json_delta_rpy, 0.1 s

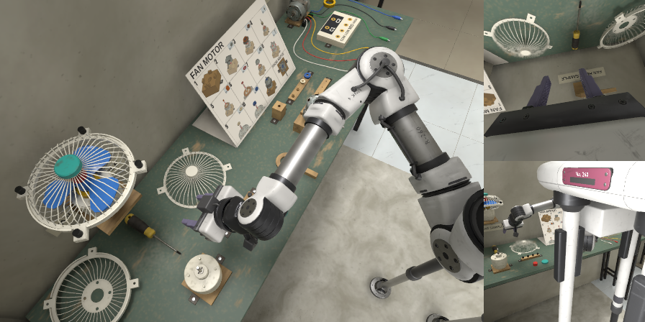R 749 185 219, 75 9 -66, -11 99 1, 56. Base. Camera 476 332 913, 31 -39 -87, -84 -53 -6

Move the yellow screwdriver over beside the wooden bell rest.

{"arm": {"position": {"x": 15.1, "y": 2.9, "z": -16.0}, "rotation": {"roll": 0.1, "pitch": -1.7, "yaw": 2.5}}}
